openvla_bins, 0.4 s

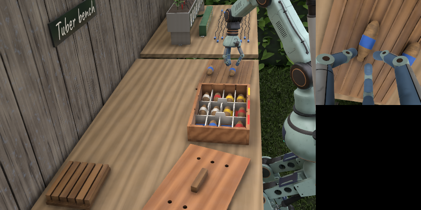R 396 -228 1885, 0 96 29, -91 -12 39, 32, tips 0 -34 147, 17 10 147, -17 10 147. Base. Camera 846, -9 -86 -50

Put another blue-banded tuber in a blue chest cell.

129 133 133 128 128 128 57 128 128 128 128 128 128 128 128 128 128 128 128
